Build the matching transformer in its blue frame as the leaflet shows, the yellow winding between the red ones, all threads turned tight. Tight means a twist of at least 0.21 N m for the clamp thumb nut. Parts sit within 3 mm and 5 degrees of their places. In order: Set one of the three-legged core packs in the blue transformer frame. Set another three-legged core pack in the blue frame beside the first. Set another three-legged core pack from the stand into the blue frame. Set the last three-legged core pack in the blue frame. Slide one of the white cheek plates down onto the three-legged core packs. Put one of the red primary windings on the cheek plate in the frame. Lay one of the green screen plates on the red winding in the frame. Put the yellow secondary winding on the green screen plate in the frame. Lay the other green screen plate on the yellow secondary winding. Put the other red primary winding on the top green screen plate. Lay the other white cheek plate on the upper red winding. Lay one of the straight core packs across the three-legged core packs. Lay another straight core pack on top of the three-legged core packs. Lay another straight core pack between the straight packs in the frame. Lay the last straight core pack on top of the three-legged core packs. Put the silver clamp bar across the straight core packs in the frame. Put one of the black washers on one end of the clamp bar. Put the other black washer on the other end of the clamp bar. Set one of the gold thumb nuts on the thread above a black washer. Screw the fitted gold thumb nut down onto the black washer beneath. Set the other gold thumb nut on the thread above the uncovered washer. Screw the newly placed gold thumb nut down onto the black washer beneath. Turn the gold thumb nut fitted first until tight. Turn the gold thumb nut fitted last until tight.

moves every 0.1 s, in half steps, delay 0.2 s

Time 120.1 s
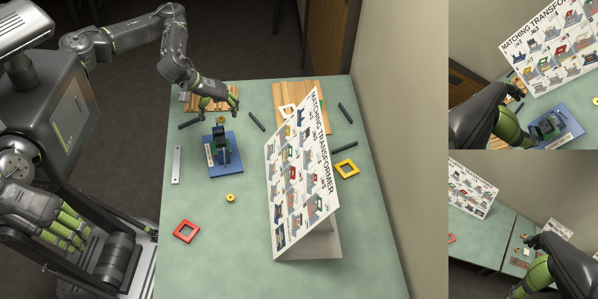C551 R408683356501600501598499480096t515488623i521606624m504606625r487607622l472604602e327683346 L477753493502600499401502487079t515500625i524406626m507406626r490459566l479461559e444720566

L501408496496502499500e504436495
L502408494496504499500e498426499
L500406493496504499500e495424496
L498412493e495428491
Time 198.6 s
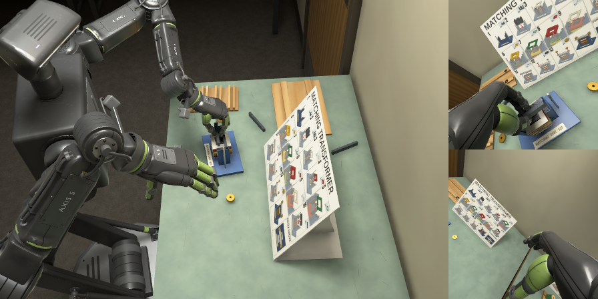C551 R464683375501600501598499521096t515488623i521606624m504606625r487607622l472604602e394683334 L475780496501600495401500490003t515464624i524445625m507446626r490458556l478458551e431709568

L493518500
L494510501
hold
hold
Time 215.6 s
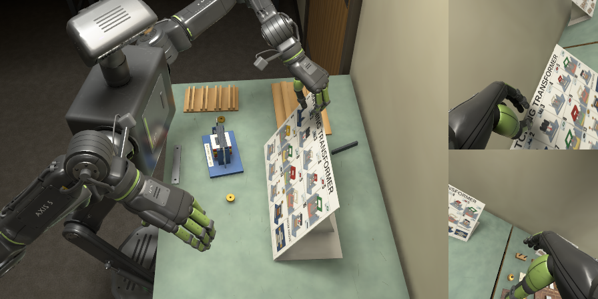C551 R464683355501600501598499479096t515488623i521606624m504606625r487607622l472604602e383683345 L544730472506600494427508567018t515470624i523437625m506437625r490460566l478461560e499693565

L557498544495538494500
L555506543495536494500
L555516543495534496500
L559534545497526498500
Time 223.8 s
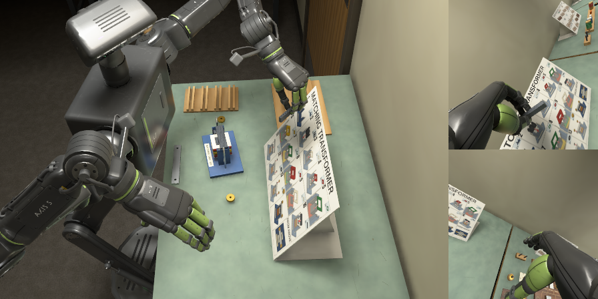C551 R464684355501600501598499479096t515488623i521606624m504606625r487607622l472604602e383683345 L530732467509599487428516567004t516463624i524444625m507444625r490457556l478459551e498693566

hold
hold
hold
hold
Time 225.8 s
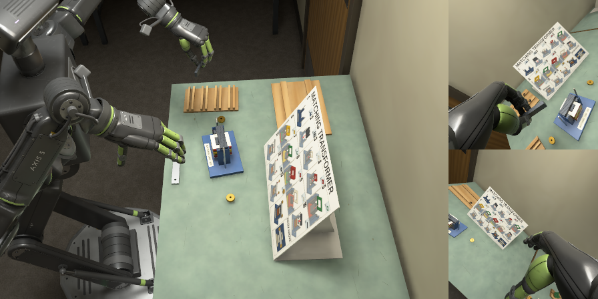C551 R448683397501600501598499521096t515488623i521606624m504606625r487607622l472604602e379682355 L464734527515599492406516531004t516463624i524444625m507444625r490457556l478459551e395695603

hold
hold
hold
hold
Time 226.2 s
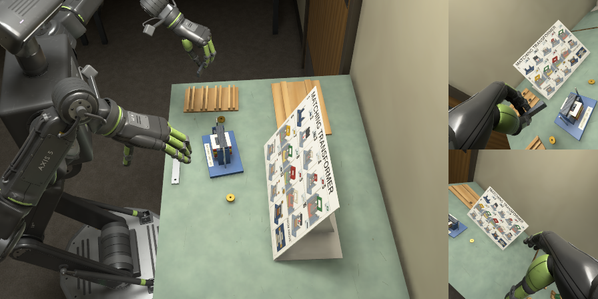C551 R451684396500600501598500520096t515488623i521606624m504606625r487607622l472604602e380683355 L467735526513599492406515531004t516463624i524444625m507444625r490457556l478459551e395695603

hold
hold
hold
L500504497
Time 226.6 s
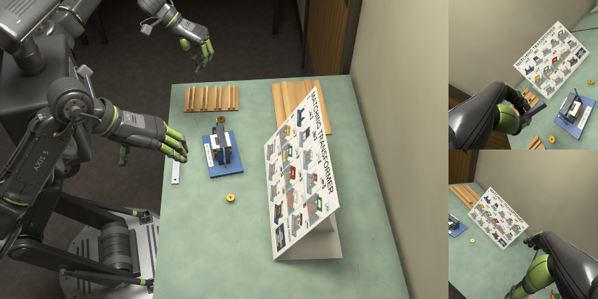C551 R449683397501600501598499521096t515488623i521606624m504606625r487607622l472604602e379683355 L466735526514599492406516531004t516463624i524444625m507444625r490457556l478459551e395695603

L503532477500492500500
L508562453497484500500
L512576439497480500500
L513578437497476500500i499504499m499505497
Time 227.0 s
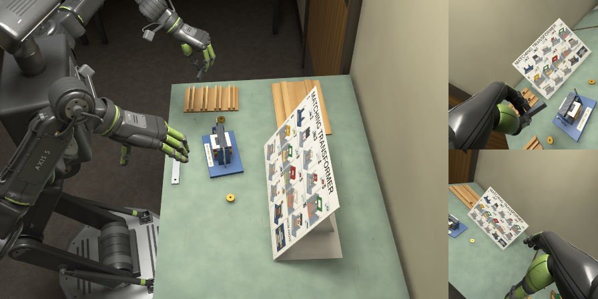C551 R449683397501600501598499521096t515488623i521606624m504606625r487607622l472604602e379683355 L467742521514599492405516526004t516463624i524444625m507444625r490457556l478459551e401696600

L513578437497474500500
L512578439497474500500e574538433
L511578440496476499500e566542430
L510578445496476499500e559550427
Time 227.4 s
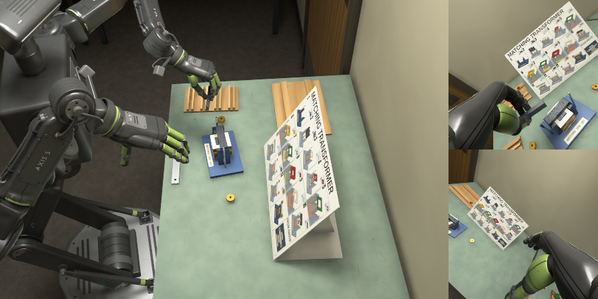C551 R450684396501600501598499521096t515488623i521606624m504606625r487607622l472604602e379683355 L471759508514599493401515508004t516463624i524444625m506445625r490457556l478459551e417704587

L508584453497476500500e546560430
L506582462497480500500e534562443
L501552478e517538468
hold
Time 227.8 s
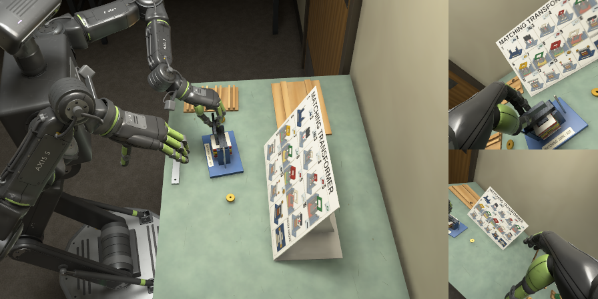C551 R450684396500600501598499521096t515488623i521606624m504606625r487607622l472604602e379682355 L473777497515599493401515491004t516463624i524444625m506445625r490457556l478459551e428716573

hold
hold
hold
hold
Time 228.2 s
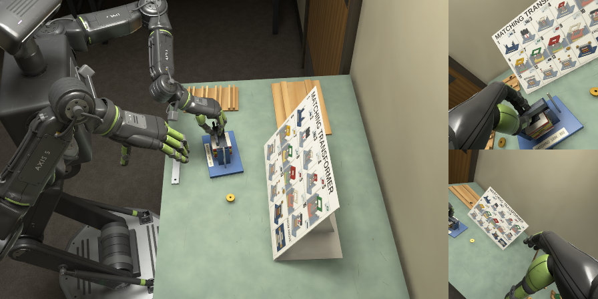C551 R450683397501600501598499521096t515488623i521606624m504606625r487607622l472604602e379682355 L473779496516598493402515490004t516463624i524444625m506445625r490457556l478459551e428718571

L499506502500500497500
L498514503498502496500
L496516502
L498508503
L500502503
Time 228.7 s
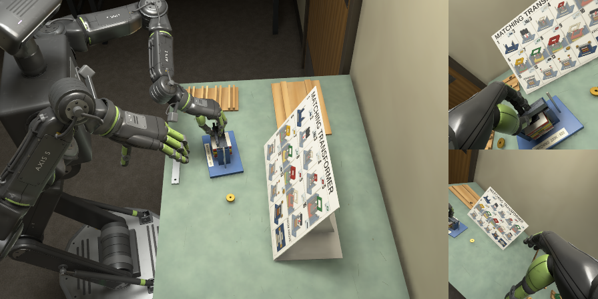C551 R450684396501600501598499521096t515488623i521606624m504606625r487607622l472604602e379682355 L473782496517598492402517491004t516463624i524444625m506445625r490457556l478459551e428720572

Li499505498m500504499
L499498502
hold
hold
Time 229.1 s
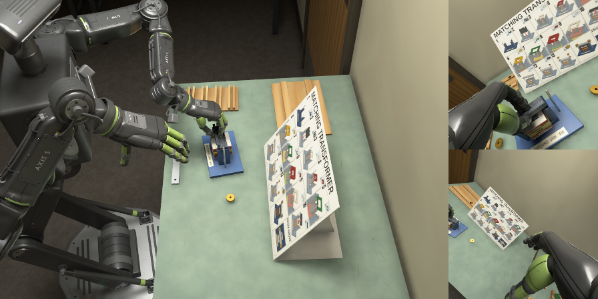C551 R450684396501600501598499521096t515488623i521606624m504606625r487607622l472604602e379682355 L473783496517598492402517491004t516463624i524444625m506445625r490457556l478459551e428720572

hold
hold
L496498502
hold
hold
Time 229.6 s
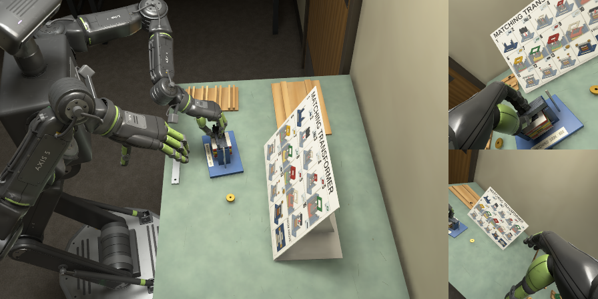C551 R450683396501600501598499521096t515488623i521606624m504606625r487607622l472604602e379682355 L473783496517598492402517491004t516463624i524444625m506445625r490457556l478459551e428720572

hold
L499498502t500495498i500502499m500502499
Lt501500500i500501500m500501500
Lt500502500i500498500m500498500
Lt500504500i500496500m500495500
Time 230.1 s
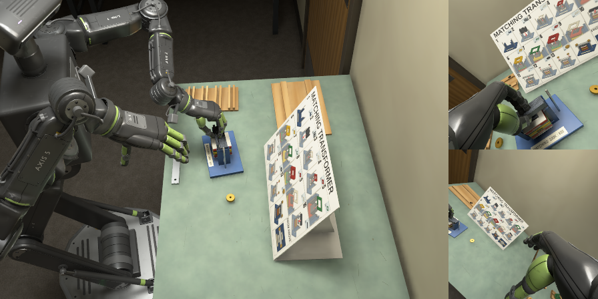C551 R450684396501600501598499521096t515488623i521606624m504606625r487607622l472604602e379682355 L473783496517598492402517491004t516464624i524444625m507445625r490457556l478459551e428720572

Li500496500
Lm500495500r500501502l500501502
Lt499501500i500498500r500502506l500502505
Lr500501504
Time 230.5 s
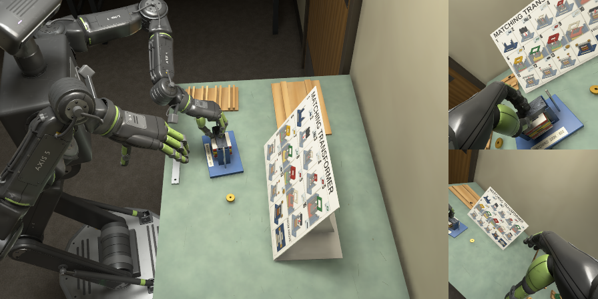C551 R450684396501600501598499521096t515488623i521606624m504606625r487607622l472604602e379682355 L473783496517598492402517491012t516467624i524440625m507440625r490457556l478459551e428720572

L498492503r501503504
L496484502r500502504l501501503
L497470500
L499454502r500500502l501501502e502470501
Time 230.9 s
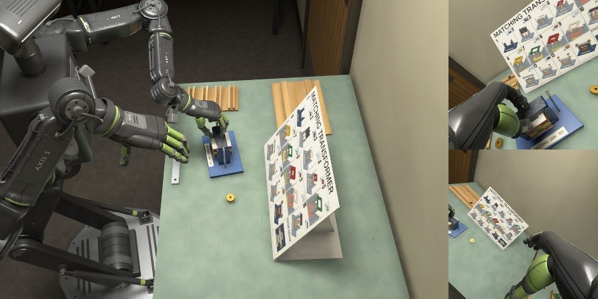C551 R450684396501600501598499521096t515488623i521606624m504606625r487607622l472604602e379682355 L473782496517598492402517491015t515468624i524439625m507438625r490460562l478461556e428720572

L477460497502502501500t500511500i500488500m500489500r500500502l501500502e502470501
L439488488504502505500r500499502e506490489
L412514480504504511500e509508482
L406528478505506514500t500504500i500497500l500499501e511516476
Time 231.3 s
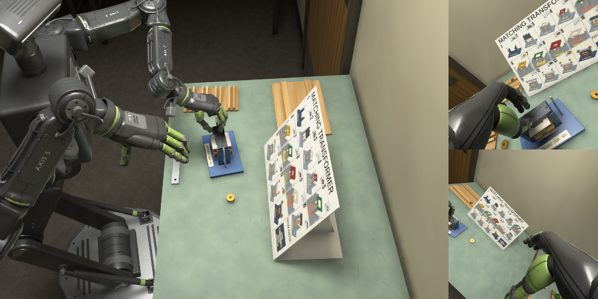C551 R450683396501600501598499521096t515488623i521606624m504606625r487607622l472604602e379682355 L470775496517598493402516492025t515473624i524433625m507433625r490461565l479462559e428715572

L410536479507506513500e514520468
L416548481509506515500e515528461
L425562483507506513500
L437574487506506512500
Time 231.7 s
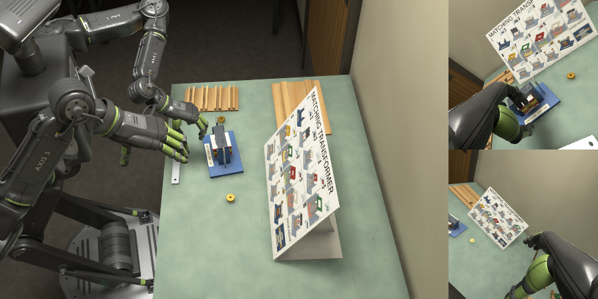C551 R450684396501600501598499521096t515488623i521606624m504606625r487607622l472604602e379682355 L450782491507600497400507496037t515479624i524427625m507427625r490460566l479461560e431720566

L456560491504504508500
L481530498502502504500
hold
L499498502
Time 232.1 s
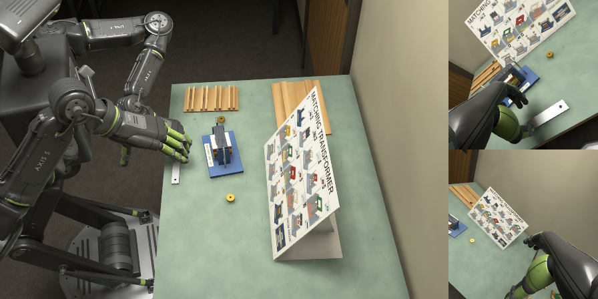C551 R450684396501600501598499521096t515488623i521606624m504606625r487607622l472604602e379682355 L439795489500600501400500500037t515479624i524427625m507427625r490460566l479461560e431728561

hold
L499510502
L499536502e498518496
L497548500e498524493
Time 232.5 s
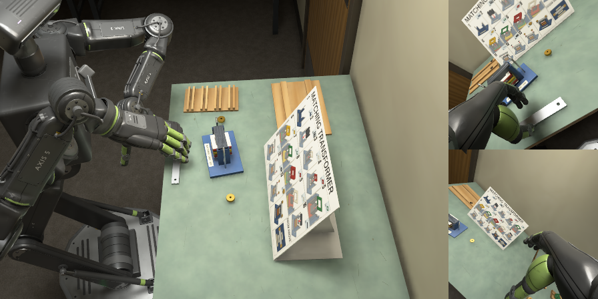C551 R450683396501600501598499521096t515488623i521606624m504606625r487607622l472604602e379682355 L439795489500600501400500500037t515479624i524427625m507427625r490460566l479461560e431729561

L497540500
L499528502
L499520502
L499512502
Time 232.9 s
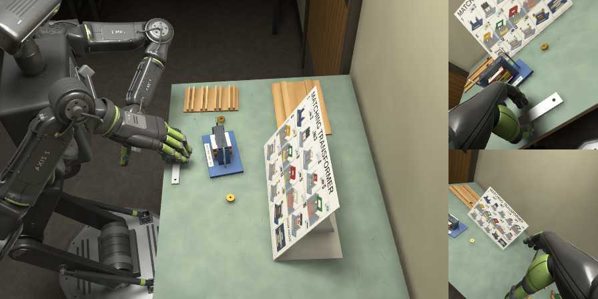C551 R450684396501600501598499521096t515488623i521606624m504606625r487607622l472604602e379682355 L439804488499600501400499500037t515479624i524427625m507427625r490460566l479461560e430734560

hold
hold
hold
Lt500487500i500512500m500512500
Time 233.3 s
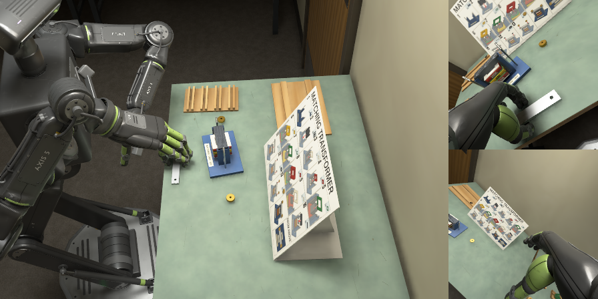C551 R450683396501600501598499521096t515488623i521606624m504606625r487607622l472604602e379682355 L439806488499600501400499500037t515480624i524427625m507427625r490460566l479461560e430735560

hold
L499500502500500500500i500511500m500511500
L499500502t501494498i499501499m499501499r500500499l500500499
Lt501489496i499503498m499503497r500500497l500500497
Lt502485495i499505498m499505497l501500497
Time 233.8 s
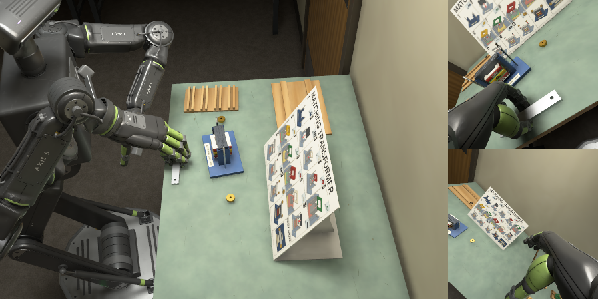C551 R450683396501600501598499521096t515488623i521606624m504606625r487607622l472604602e379682355 L439806488499600501400499500020t515472625i524437626m507437626r490460566l479461560e430735560

L499496502i499506498r500500497
L499490502i499507499m500507498r500500497l501499498
L499484502t501488497i499507498l501500498
L499476502r500500497l500500498
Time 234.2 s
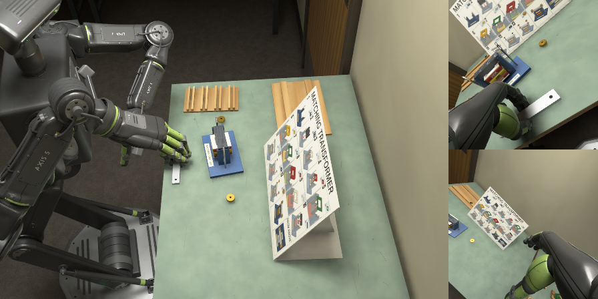C551 R450684396501600501598499521096t515488623i521606624m504606625r487607622l472604602e379682355 L439806488499600501400499500019t515470624i524435625m506436625r490460563l479461557e430735560

L496464502r500500497l500500498e506478502
L496452502e507470500
L499458502t501486496r500499497l500499498e506474502
L499478502
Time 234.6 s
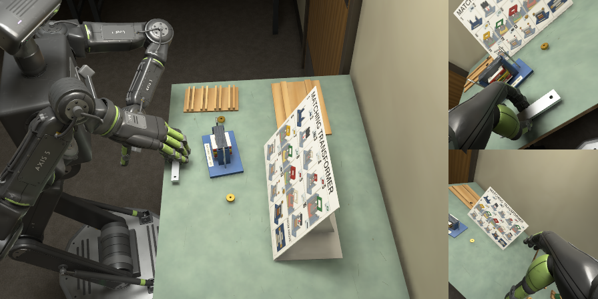C551 R450684396501600501598499521096t515488623i521606624m504606625r487607622l472604602e379682355 L439800489499600501400499500019t515471624i524436625m506436625r490460560l479460554e431730561

hold
L497498500r500499498l500499498
hold
hold
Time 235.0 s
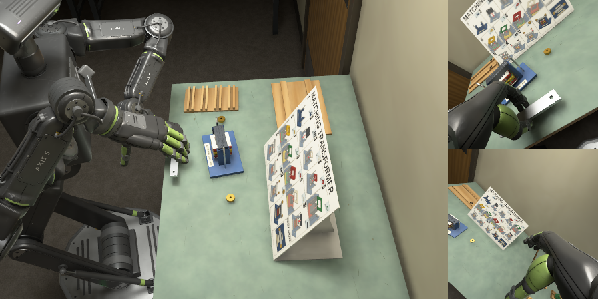C551 R450684396501600501598499521096t515488623i521606624m504606625r487607622l472604602e379682355 L439796489499600501400499500019t515471624i524436625m506436625r490458556l478459551e431729561

L516458505500498500500r499498499
L535420510503494500500
L549404512503492500500e505430509
L553410513503490500500
L562416515503490500500
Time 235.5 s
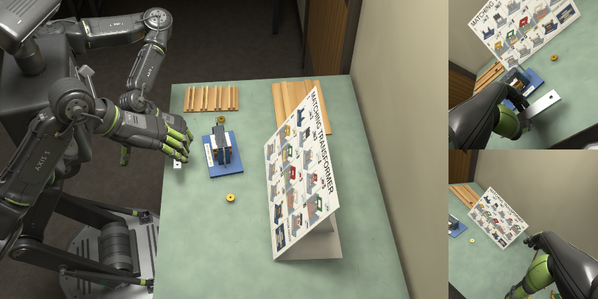C551 R450684396501600501598499521096t515488623i521606624m504606625r487607622l472604602e379682355 L445784490499600502400499497019t515471624i524436625m506436625r490457556l478458551e432720563

L572430518504490501500
L584454519506490499500
L591478522504490498500e501480496
L587514521503492500500
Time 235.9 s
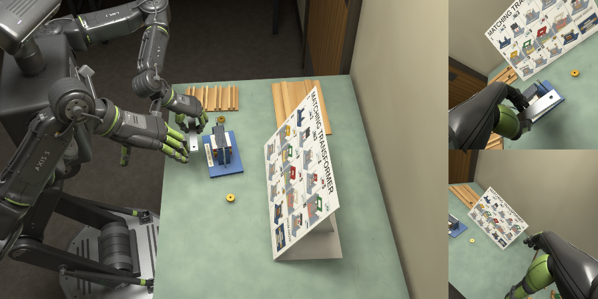C551 R450683396501600501598499521096t515488623i521606624m504606625r487607622l472604602e379682355 L461769493499600505401499489019t515471624i524436625m506436625r490457556l478458551e431711565

L572536518501492498500
L540532510
L512512504
hold
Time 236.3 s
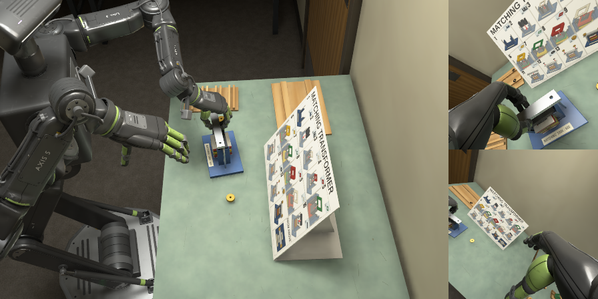C551 R450684396500600501598499521096t515488623i521606624m504606625r487607622l472604602e379682355 L476774497498600507401499484019t515471624i524436625m506436625r490457556l478458551e432713563

hold
hold
hold
L497502500
